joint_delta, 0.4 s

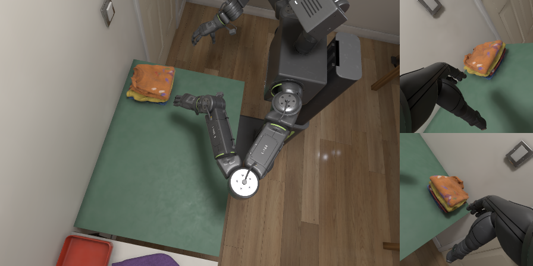R joints 71 71 -76 143 49 -64 55, 417 -167 223, 10 4 -99, 91 40 11, 81, tips 12 -11 103, 18 89 104, 3 89 105, -11 90 102, -23 85 87. L joints 76 74 -82 142 50 -60 52, 420 182 222, 10 -4 -99, -91 41 -11, 81, tips 12 11 103, 17 -87 105, 4 -90 105, -11 -89 102, -23 -86 87. Torso joints 736. Base. Camera 340 652 1155, 1 -36 -93, -98 -19 7

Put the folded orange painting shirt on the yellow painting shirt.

done
